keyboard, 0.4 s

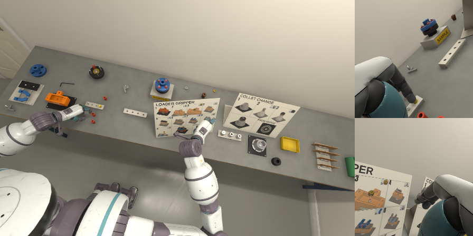R 253 923 291, 23 94 26, 63 -35 69, 119, tips 21 -14 152, 30 130 154, 6 130 155. L -483 1075 405, 18 96 20, -64 27 -72, 21, tips 21 -29 154, 22 -87 154, 9 -54 93. Base. Camera 1169, 10 93 35, 99 -11 0

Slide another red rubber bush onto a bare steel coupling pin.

L> d1 f3 s8
